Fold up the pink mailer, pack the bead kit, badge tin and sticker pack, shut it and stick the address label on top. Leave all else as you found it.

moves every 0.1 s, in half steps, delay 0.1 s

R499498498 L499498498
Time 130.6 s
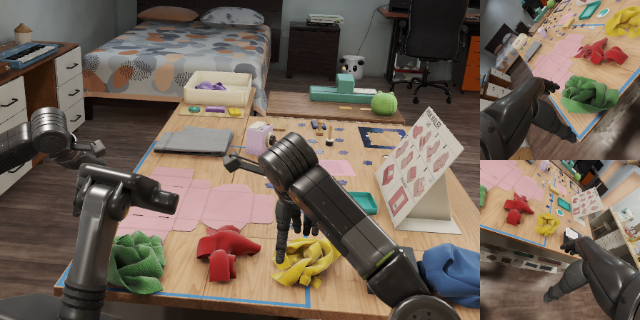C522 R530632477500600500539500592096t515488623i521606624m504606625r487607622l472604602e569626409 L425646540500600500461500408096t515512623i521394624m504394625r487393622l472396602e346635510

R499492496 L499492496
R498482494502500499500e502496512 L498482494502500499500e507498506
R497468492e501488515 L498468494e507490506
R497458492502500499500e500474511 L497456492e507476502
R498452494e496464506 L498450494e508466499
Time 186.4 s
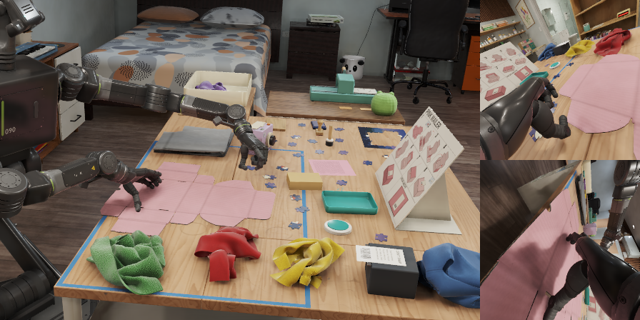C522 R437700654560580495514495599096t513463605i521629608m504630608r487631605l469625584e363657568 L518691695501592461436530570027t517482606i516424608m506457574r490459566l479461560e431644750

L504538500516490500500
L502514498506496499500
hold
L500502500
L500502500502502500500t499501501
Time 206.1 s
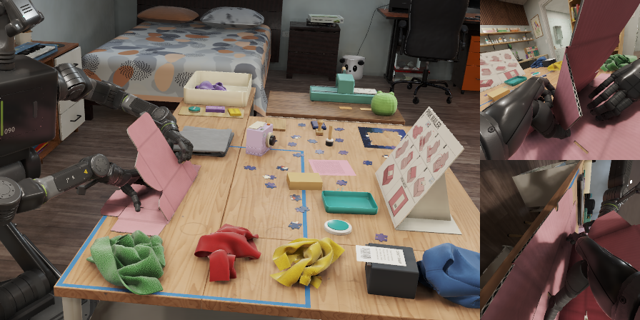C522 R437699654570571494514495599096t512463605i521629607m504630608r487631605l469625584e359663568 L456683687496578437430542557027t516482607i516424608m506456574r490459566l479461560e384651782

L581500507t500501500e554498480
L569506526504498500500
L555506542506496499500
L537506556510492499500
L519504564514490500500
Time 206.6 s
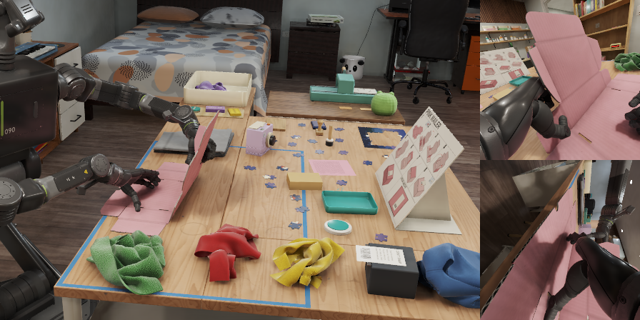C522 R437699654570571493514495599096t512463605i521630607m504630608r487631605l469625584e359663568 L474683691496579438429541557027t516482606i516425608m506456575r490459566l479461560e396650778

Ri514490505 L501502566520488500500
L489498562524486501500
L473498547528484501500
Ri514490506 L462498535532484500500
L452498520532484500500
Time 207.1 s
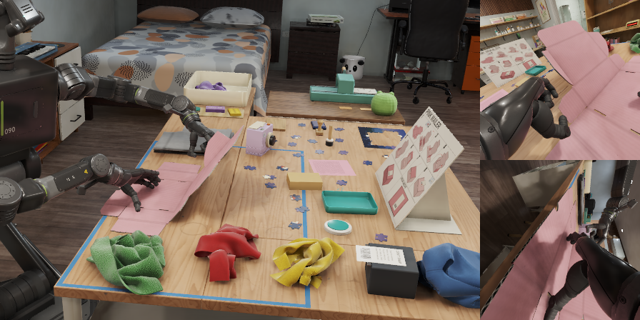C522 R438699654570571493514495599096t512463605i521629607m504630608r487631605l469625584e359663569 L473683708503588453422531555027t516482606i516425608m506456575r490459566l479461560e388645783

L453498507530486503500e467488512
L472500501520492502500e482502504
hold
Rt514510507
hold
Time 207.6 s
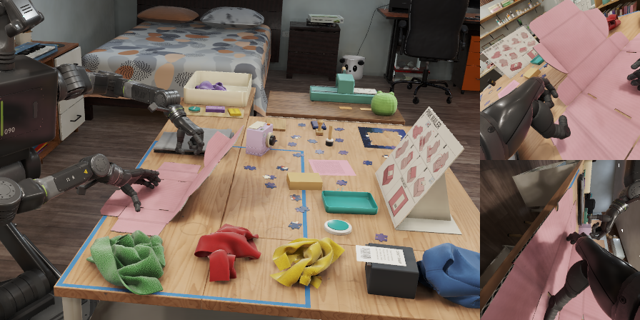C522 R437699654570571493514495599096t512463605i521630607m504630608r487631605l469625584e359663569 L464683712506596473417520552027t516482606i516425608m506456575r490459566l479461560e381642786

R500534496 L502500498
R500520496499498508500
R501502494500498514500i515489507
R505494493500498520500
R507490493501500526500i510490505
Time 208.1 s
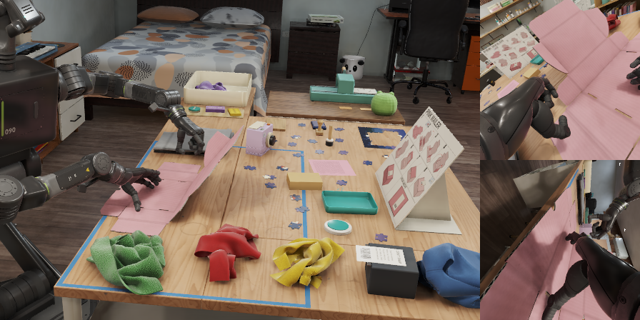C522 R438698654567574493515495599096t516465607i525629608m504630608r487631605l469625584e361661568 L465683712506596473417520552027t516482606i516425608m506456575r490459566l479461560e381642786

R509488491501500530500t505505503i505492504
R511486491502502532500t503502501i501494503
R513484490502502534500t501498499i498498501
R511482495504502534500t493494496i493505497
R511482495504502534500t491493496i490508495
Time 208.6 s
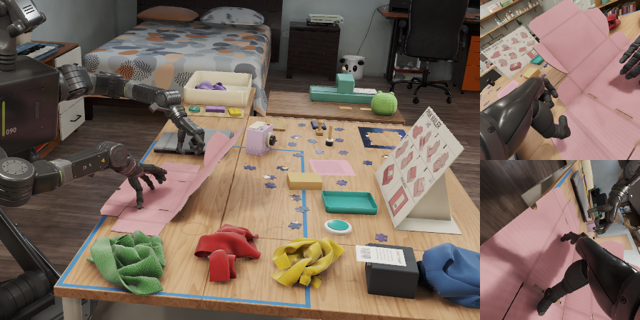C522 R440695652545589494517498599096t525471611i533620613m504630608r487631605l469625584e369649570 L465683712506596473417520553027t516482606i516425608m506456575r490459566l479461560e381642786

R509484495504502532500i492508495
R506488495502502520500t496497498i494505497
Re507490509
hold
R498498500500500500500i499500500
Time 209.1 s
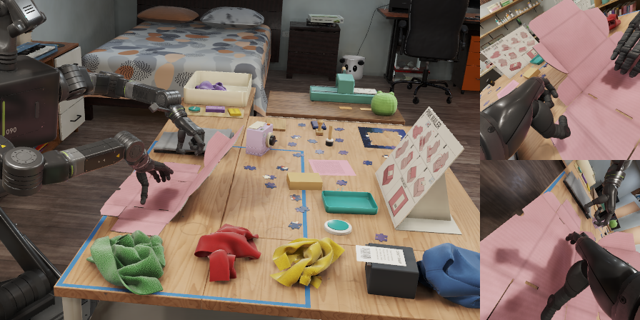C522 R442693651525597496519499598096t515464607i522629607m504630608r487631605l469625584e373644574 L465684712505596473417519553027t516482606i516425608m506456575r490459566l479461560e381642786

hold
R498498500 L498496500
R498486500e493516511 L498484500e493524493
R498466500500500498500e483520524 L498466500500500498500e490538485
R498452498e478510533 L498452498e492530481
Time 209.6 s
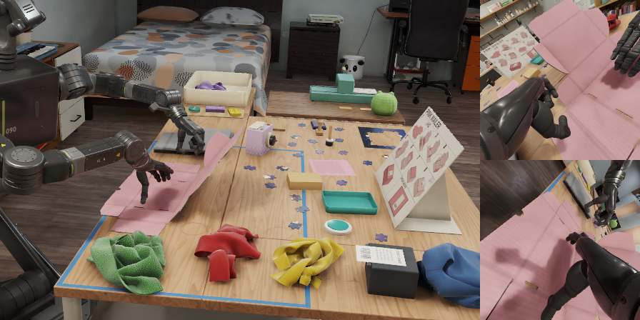C522 R442692651525597496519499598096t515464607i521630607m504630608r487631605l469625584e372645575 L465682712505596473417519553027t516482606i516425608m506456575r490459566l479461560e380643786

R498448498e478498537 L496450498e496514480
R498458498e480494538 L496456498e498506480
R498470500e482496538 L498468498e498502482
R498488498500500502500e487508532 Le498510482
Re494514519 L500498498500500502500
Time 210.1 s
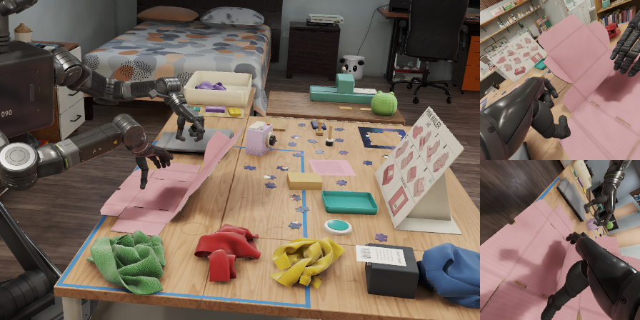C522 R442680652526597496518499598096t515464607i521630607m504630608r487631605l469625584e367645583 L465671712506596473417520552027t516482606i516425608m506456575r490459566l479461560e379647781

hold
hold
hold
hold
B497503507
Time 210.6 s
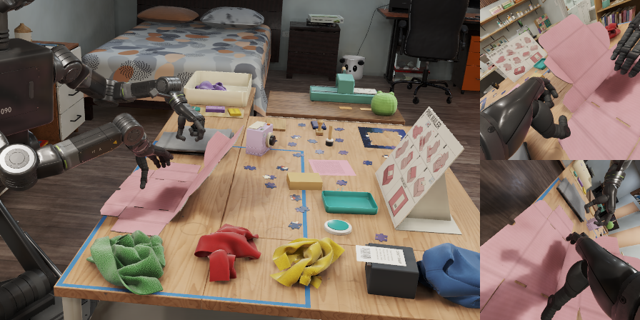C522 R441680651525597496518499598096t515464607i521630607m504630608r487631605l469625584e366647585 L465671712505596473417519553027t516482606i516425608m506456575r490459566l479461560e379648779

B492510520
B486518537
B479525552
B475529563
B472532568
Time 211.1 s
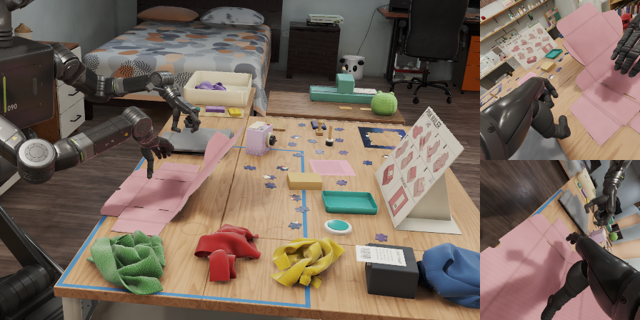C522 R441680676525597499506499600096t515464606i521630607m504630608r487631605l469625584e373647599 L457671739508596474411519542027t516482606i516425608m506456575r490459566l479461560e367649793

B472532569
B473531565
B477526557
B482521545
B489514530
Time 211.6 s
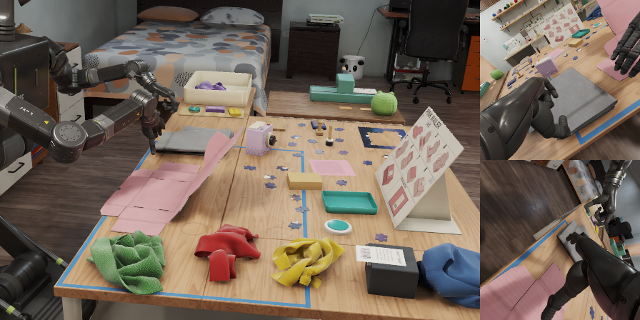C522 R431680724525597504483500599096t515464607i521630607m504630608r487631605l469625584e383647633 L432671789515596476404520520027t516482606i516425608m506456575r490459566l479461560e332648821

L502498494502500501500 B495506513
hold
hold
R500500500
hold
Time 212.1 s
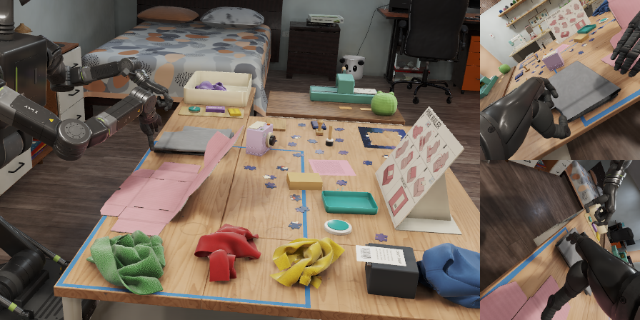C522 R429680730524597506480499598096t515464606i521630607m504630608r487631605l469625584e384647641 L428671795515596477403519517027t516482606i516425608m506456575r490459566l479461560e323648826

hold
hold
hold
hold
E491501
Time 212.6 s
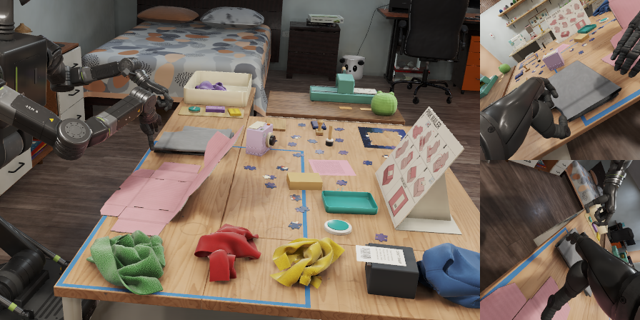C522 R429680731524597506480499598096t515464606i521630607m504630608r487631605l469625584e384647641 L428671796515596477403519517027t516482606i516425608m506456575r490459566l479461560e323648826

E468503
E437505
R498498500 E413507
E409507
E428506
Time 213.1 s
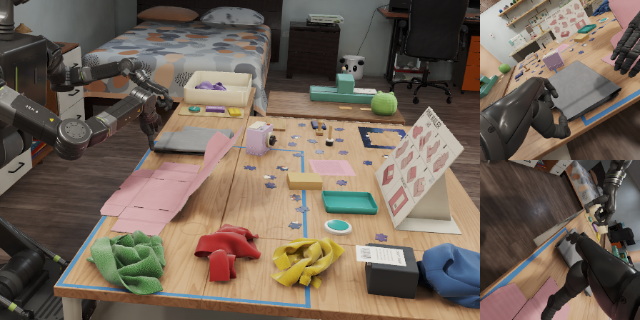C522 R429680731524597506480499598096t515464606i521630607m504630608r487631605l469625584e384647641 L428671796515596477403519517027t516482606i516425608m506456575r490459566l479461560e323648826

hold
hold
hold
hold
hold
hold
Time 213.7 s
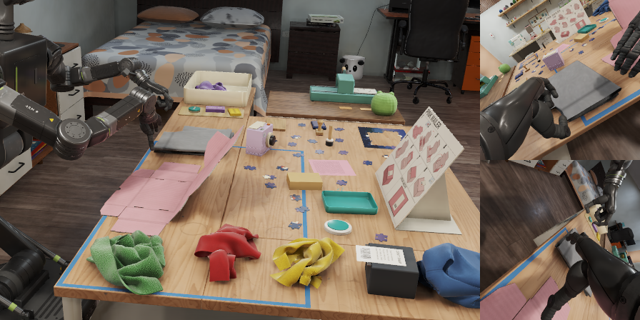C522 R429680731524597506480499598096t515464606i521630607m504630608r487631605l469625584e384647641 L428671796515596477403519517027t516482606i516425608m506456575r490459566l479461560e323648826

hold
R510502456501506504500
R521506413499514508500 L499500492502502500500
R527508388500518510500 L496510456506510499500
R524506392500516512500 L496522418512518498500
R526508392500516512500 L492528400516522497500
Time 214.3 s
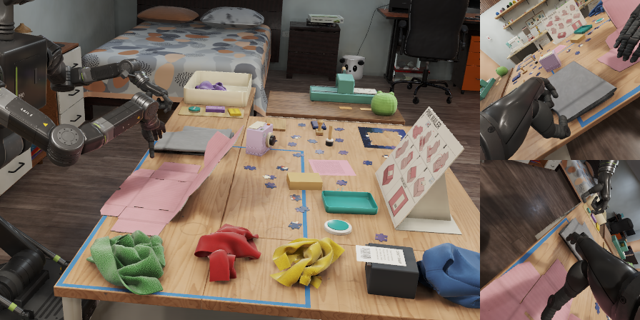C522 R433682714519598503489499599096t515464606i521630607m504630608r487631605l469625584e382648632 L427673790515597479404519522027t516482606i516425608m506456575r490459566l479461560e324648826

R526508394500516510500 L492528398518522497500
R526508394500516510500 L492530398516524497500
R526508392500516510500 L492530398516524497500
R524508394500516510500 L490528398514520498500
R524508394500518510500 L488526399512516498500
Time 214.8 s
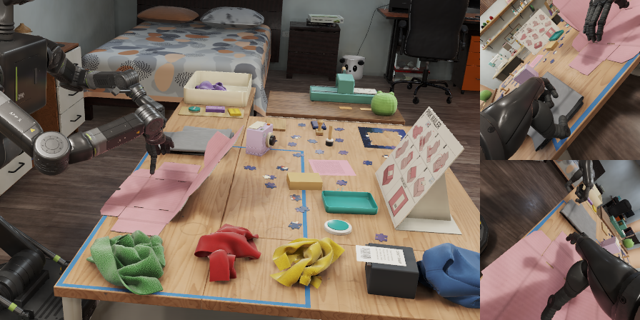C522 R440684686510599502504498600096t515464606i521630607m504630608r487631605l469625584e377648616 L426681764513599492412516544027t516482606i516425608m506456575r490459566l479461560e335647827

R522510397498516511500 L482524398509510496500e541570446
R519514401498514511500 L478522398508504497500
R517518410499512508500e489490470 L472520397501496496500
R510526419499510506500e487494474 L468516400499490496500
R505534436500506502500e487502484 L464514403497484496500
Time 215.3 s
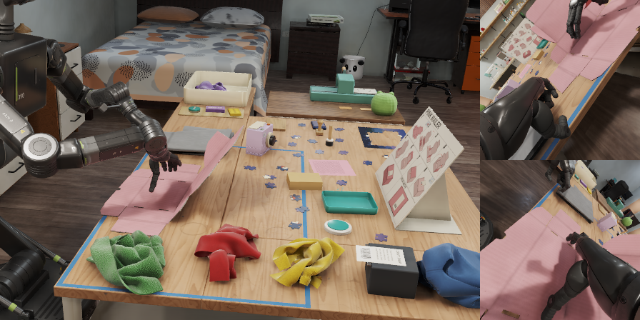C522 R445689661501600500517499599096t515464606i521630607m504630608r487631605l469625584e374647607 L421688738516599497414515548027t516482606i516425608m506456575r490459566l479461560e345665812

R500538451500504502500 L464510403497482494500
R496540468 L462512401497480494500
R497538480 L463512407497480494500
R498534490 L477506441497488496500
R497530496 L490500479
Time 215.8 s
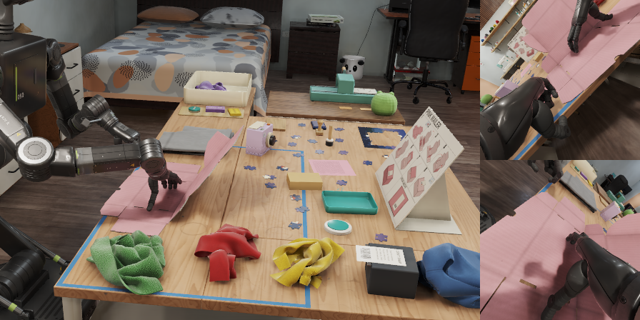C522 R446699651500600501519499598096t515464606i521630607m504630608r487631605l469625584e371648605 L412691713520598497408520533027t516482606i516425608m506456575r490459566l479461560e343683785

R498518500m500499501
hold
Rm500498502
Rm500498503 L502500500
Rt500501502m499497503
Rt500502502
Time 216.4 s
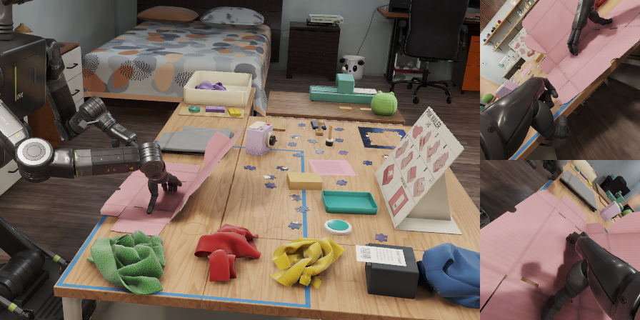C522 R446700651501600501519498598096t515463606i521630607m504631607r487631605l469625584e371649605 L412691713521598497408520533027t516482606i516425608m506456575r490459566l479461560e343684782

Rm499497503 L500498500
Rt499502502m499497504
Rm499496504 L500498500
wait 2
Rt499503503m499495504
R488516512 L492500489499500494500
R471516534 L476500466498500486500
R455518553 L460500448496500478500
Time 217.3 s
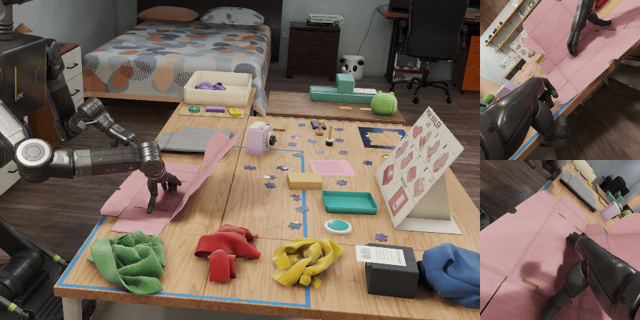C522 R445700652502600502520498598096t514463606i521630607m502631608r487631605l469625584e370650605 L411691711523597497408523533027t516482606i516425608m506456575r490459566l479461560e342684782

R448518560 L455500443496500476500
R446518560t503503503m503495503 L466500457497500480500
R448518560t504503503m504495503 L484500478
R459518546t505503503
R479516520m505495504
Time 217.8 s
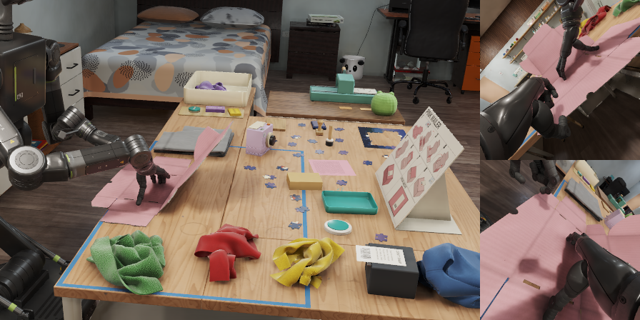C522 R434700666502600502520498598096t512464606i521630607m501630608r487631605l469625584e365654603 L403691700537593494413537532027t516482606i516425608m506456575r490459566l479461560e331687776

Rt505503503m505495504
R496518499m506495504
Rt505504503
hold
Rm505494503
L502508502500500498500
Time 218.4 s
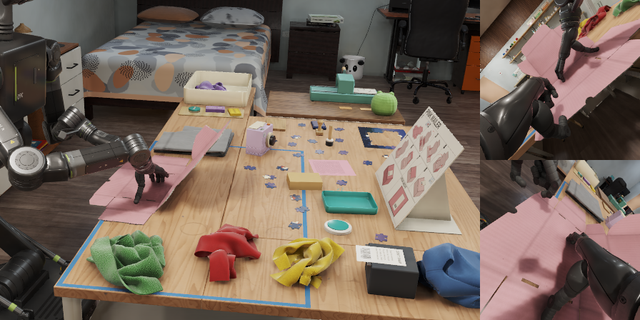C522 R433700667502600502520498598096t515464606i521630607m503631608r487631605l469625584e365655603 L403691701537593494413537532027t516482606i516425608m506456575r490459566l479461560e331687776

Rm505493504 L506526501499500494500
Rt503504504 L508540501498500488500e486494525
L506542501497500484500
L514532498498500486500
Rt503505504 L528514495
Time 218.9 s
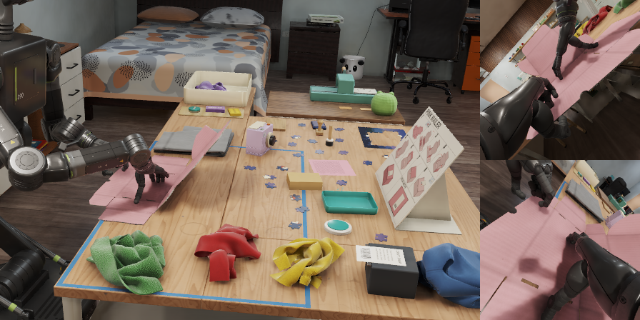C522 R433700667501600502520498598096t515463606i521630607m504631608r487631605l469625584e365655603 L405699701545589493416545531027t516482606i516425608m506456575r490459566l479461560e328686780

L535492494499500504500
L528474495501500518500
Rm504492505 L522462496505500526500
L524454496505502526500
L530452495504502524500
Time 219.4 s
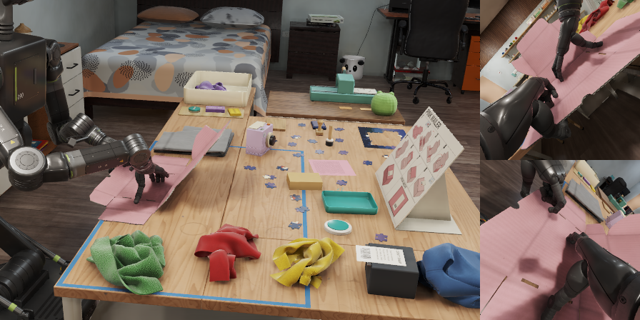C522 R433700667502600502520498598096t515463606i521630607m504631608r487631605l469625584e365655603 L412696699535594494412535532028t517484607i516425608m506456575r490459566l479461560e336687776

L539452493503500518500
L547458492502500514500t499497499
L555466490502500510500e569488465
L563476489e566484474
Rm503491504 L567488488t499497499e570478492
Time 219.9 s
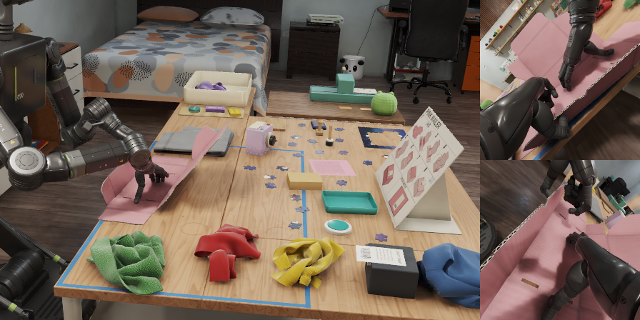C522 R433700667502600502520498598096t515463606i521630607m504631608r487631605l469625584e365655603 L422687698523597496408523533028t516483607i516425608m506456575r490459566l479461560e352686766

L569500488e565476503
L569514490t499496498e549480500
Rt503506504m503491505 L554518493
L528510497500500500500
L492498503500500500500
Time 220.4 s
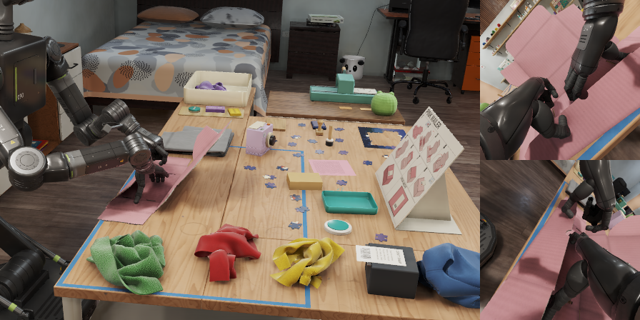C522 R433700667502600502520498598096t515464606i521630607m504630608r487631605l469625584e365655603 L437688695522597496408522533026t516481606i516425608m506456575r490459566l479461560e366681765

Rt502505504 L453488508500500502500
L425486513
L418488517501502504500t500501500
Rt501504503 L420490518503504506500
L426486519503506506500t501502501
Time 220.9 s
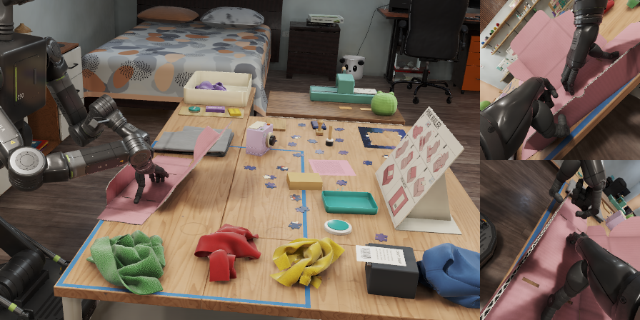C522 R433700667501600502520498598096t516464606i521630607m504630608r487631605l469625584e365655603 L423685698520598496408520534024t516480605i516425608m506456575r490459566l479461560e360684767

L439476521503512506500
Rt501503503 L458464526505518505500e513490526
L479450528505526505500e537480526
Rm503491506 L495436529507532505500e552472521
L502444522505526505500e547474512
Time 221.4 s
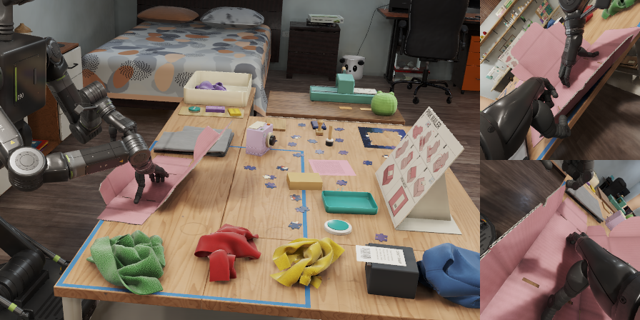C522 R433700667501600502520498598096t515464606i521630607m504630608r487631605l469625584e365655603 L411676704516599497414515549026t516482606i516425608m506456575r490459566l479461560e359683773

L502470512503514504500e527484505
Rm502491505
Rt501503503
R492518499 L500498500
R489498496 L506498501500508500500
R486462492t501504503e503480481 L519498503502522502500
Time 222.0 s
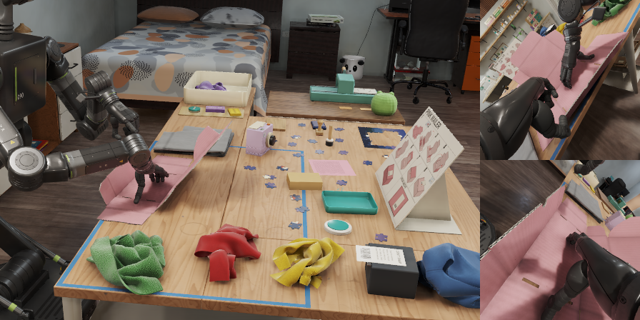C522 R433700667502600502520497598096t515463606i521630607m504630609r487631605l469625584e365655603 L411671706514599498419512557026t516482606i516425608m506456575r490459566l479461560e366679775

R481428483496502503500t501503502m502493503e500468467 L529498503503534504500
R475406474t499499499m499503498 L531496505503538504500
R465414465498504500500m498507496 L529496505503540504500
R461422462500508500500t499497498m498508496 L527498503503540504500
R461434462504514499500 L529498503503538504500
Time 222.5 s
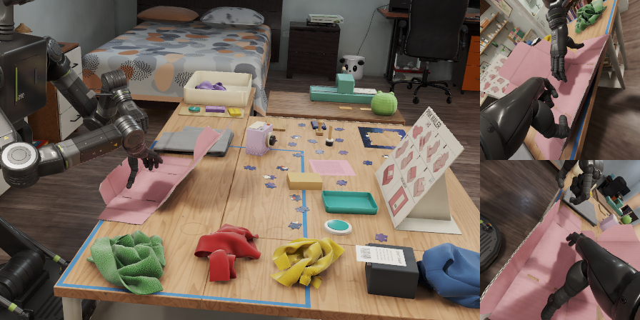C522 R428683662501600500522500598096t515466608i521630607m505625611r487631605l469625584e363649595 L418671707510599497438509578026t516482606i516425608m506456575r490459566l479461560e371674780

R461446462506520499500 L531498503503538504500
R463464466508524499500 L529498505503538504500
R464476468509530496500 L529498505503538504500
R466484469509534496500 L529498503503538504500
R466490471509534496500 L529498503503538504500
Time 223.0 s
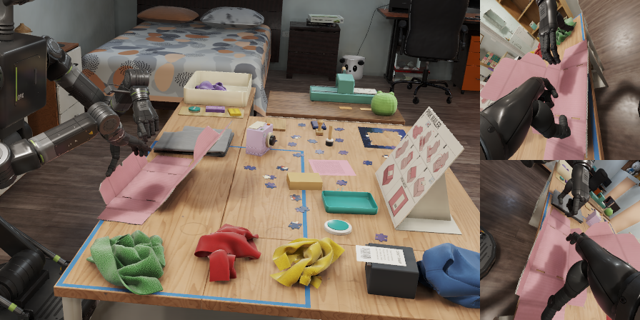C522 R419671652503600506540494591096t515464607i521630607m504630609r487631605l469625584e350645582 L426671708506600497468504595026t516482606i516425608m506456575r490459566l479461560e380667783

R467492473511534496500 L529496503503538504500
R467494473511536494500 L529496505503538504500
R467494473511536494500 L529498503503538504500
R467494475511536496500 L529498505503540504500
R469494475511536496500 L523498504502530502500
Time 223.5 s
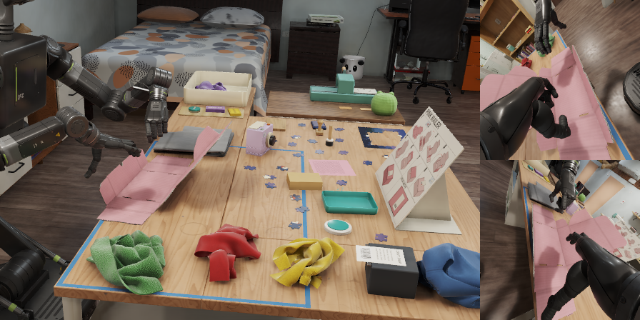C522 R410669645511599513567483573096t515464607i521630607m504630609r487631605l469625584e331642573 L434670708501600499503501600026t516482606i516425608m506456575r490459566l479461560e389660779

R467494473509536496500 L511498502502514500500
R472494481508528497500
hold
R496498501
R500498502500500500500
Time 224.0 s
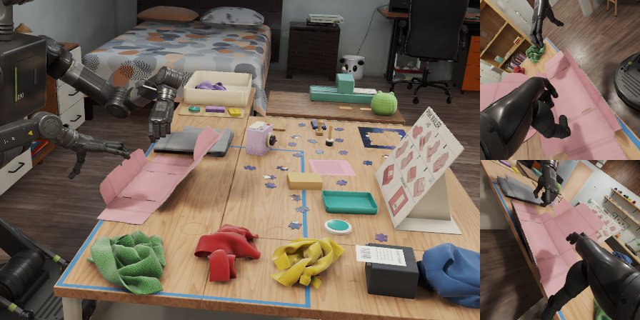C522 R404668639518597517582476552096t515464607i521630607m504630609r487631605l469625584e317635568 L437670709500600500517500599026t516482606i516425608m506456575r490459566l479461560e393657777

hold
hold
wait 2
R499500504 L496498503
hold
hold
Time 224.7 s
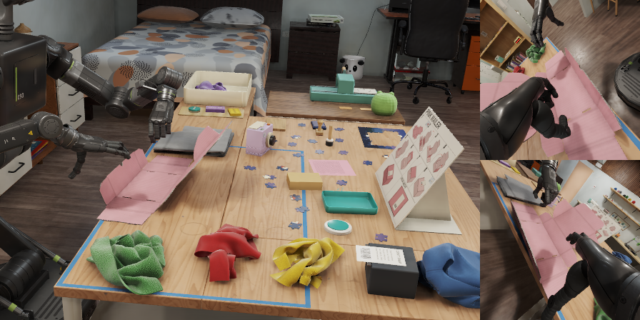C522 R404668639518597517582476551096t515464607i521630607m504630609r487631605l469625584e317635568 L437670709500600500516500599026t516482606i516425608m506456575r490459566l479461560e393657777

L498498502
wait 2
Rt517511507i501502499m500502500
Rt549540510i503505497m500504501r499503500
Rt565574497i504509494m500516498r498506498l497499501
Rt550599475i505511491m500519494r496511495l494500500
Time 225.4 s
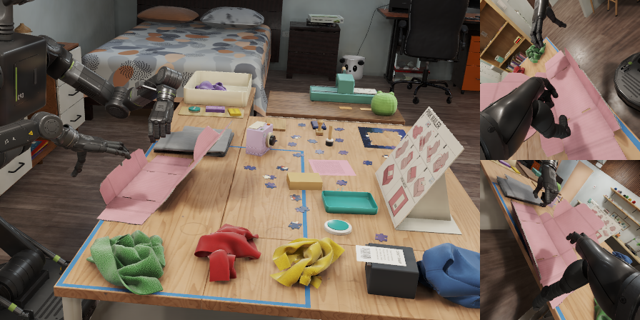C522 R404668640518597517582476551096t547485616i523633605m504634609r487633604l469625584e317636568 L437670709500600500516500599026t516482606i516425608m506456575r490459566l479461560e393657777

Rt505601460i503507494m500516493r496511494l492500500
Rt478571468i502504496l494499500
Rt475535483m500501501r499500500l496500500
Rt487508498i496490510m500491509r500499501l498499500
Rt493488510i490460527m499452523r501474517l500492508
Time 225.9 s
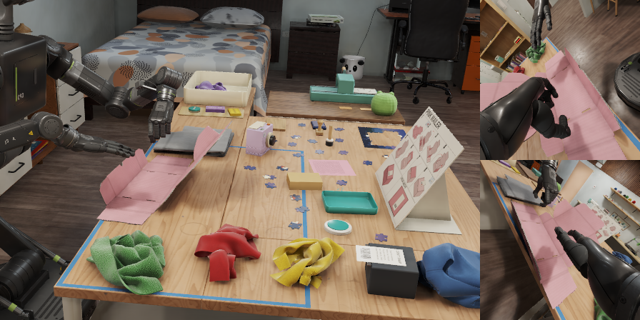C522 R404668640518597517582476551032t564600575i527642598m504652603r483643599l460624584e317636568 L437670709500600500516500599026t516482606i516425608m506456575r490459566l479461560e393657777

Rt486472515i491429529m500407504r504425515l505459521
Rt474460509i495421516m502407470r507401480l514425504
Rt465457495i500439501m503440454r506425450l516427472
Rt476470492i500470496l508455459
Rt486483494i500489497r501496478l505488469
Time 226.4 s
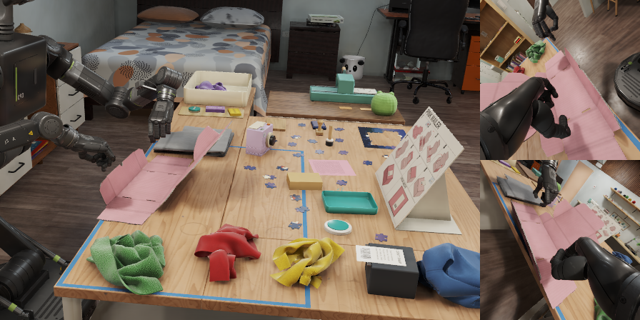C522 R404668640518597517582476551000t531556585i517553626m506546585r490541578l472542581e317636568 L437670709500600500516500599026t516482606i516425608m506456575r490459566l479461560e393657777

Rt494495497m500499493r500500494
Ri500498499l501500495 Lt500501500i500499500
Rt498499499i500501500 Lt500504505i500492503m499499504r500501501
Lt501518512i500475506m498488523r499500513l500501505
Lt501533512i503458503m497454540r497478541l499493529
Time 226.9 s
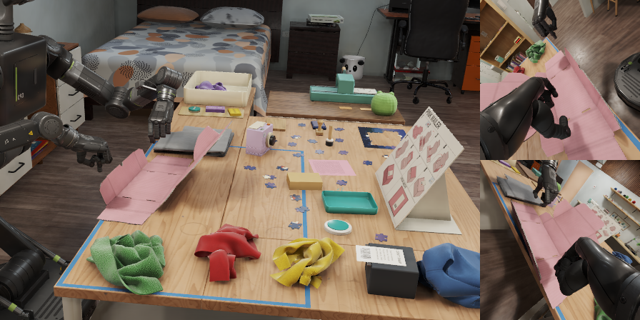C522 R404668640518597517582476551000t522544580i517546624m506544575r490540566l477539560e317636568 L437670709500600500516500599031t517484609i516420610m506456577r490460566l479461560e393657777

Ri500502501 Lt499545499i505458497m498423530r495436546l494460545
Ri500502501 Lt497538489i505473494m499425510r496417527l489422525
Lt496522488i503486494m501453493r500435502l491423498
Lt499508493l495454482
Lt500503497r502486492l501485488
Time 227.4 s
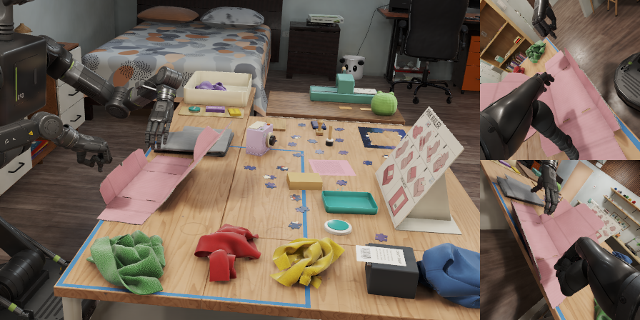C522 R404668640518597517582476551000t521544580i518548625m506544575r490540566l478539560e317636568 L437670709500600500516500599096t514535608i521372608m504372610r486379610l469385594e393657777

R496498503500502500500 L500502498t501501498l500493492
R491504504504512501500 L503524481l500496495
R487510504511524502500 L506546464
R483514505513530504500 L508558454500502500500l500499499
R483514505513530504500e478506502 L508554454
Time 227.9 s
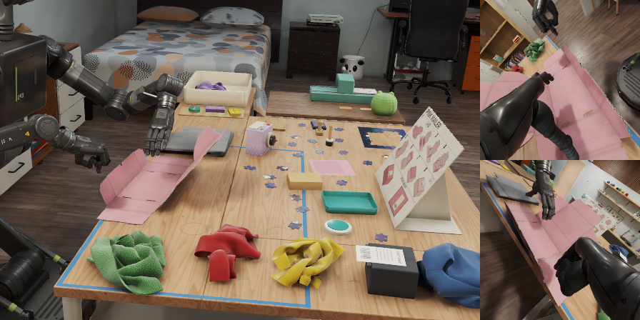C522 R403670640519596520588474540000t521544580i518548625m506544575r490540566l478539560e315636568 L438677704500600500516500599096t515536606i521370607m504370608r488370604l470377586e392658774

R483512505513530504500 L503536471
R485512505513528502500
R489506504508518501500
hold
R498498502
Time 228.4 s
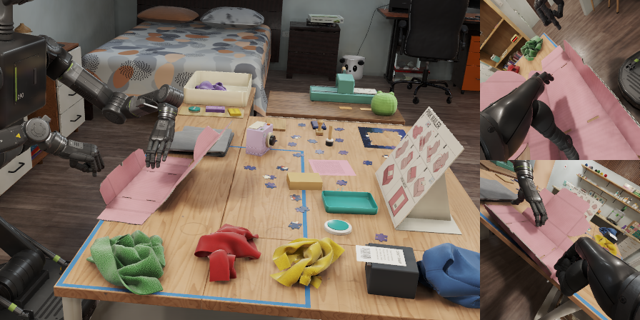C522 R399673641521594525595474518000t521544580i518548625m506544575r490540566l478539560e310639569 L439683699500600500517500599096t515536606i521370607m504370608r488370604l469375583e392660769

hold
R497504505500502502500 L500502500
R487524517509514505500 L497526494
R473548529516524507500 L494552487
R465562535518530509500 L492558489500498500500
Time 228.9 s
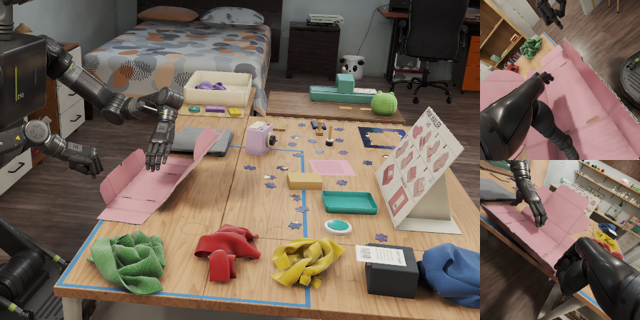C522 R398677643521594528596475511000t521544580i518548625m506544575r490540566l478539560e309642570 L438687698500600500517500599096t515536606i521370607m504370608r488370604l469375583e391661769

R467558532518530509500 L495550495
R480536522511520506500 L498542498
L498538500
L500532500
L500524500
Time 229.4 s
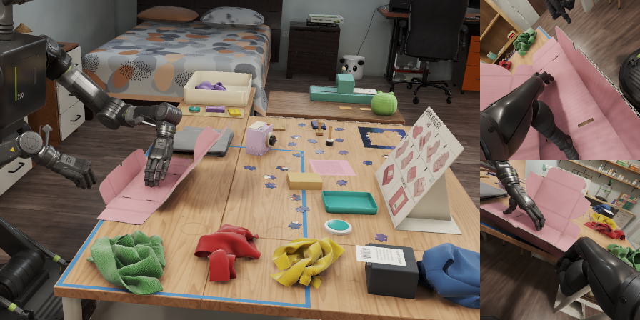C522 R392687649521592534598480492000t521544580i518548625m506544575r490540566l478539560e301655579 L438699696500600500516500599096t515536606i521370607m504370608r488370604l469375583e388665768

L498516502
hold
L498512502502500502500m499502502
Lt500499501
hold
Lm499502503
R502500502 Lt501499502
R504500501 Lm499503503
Lm499503503
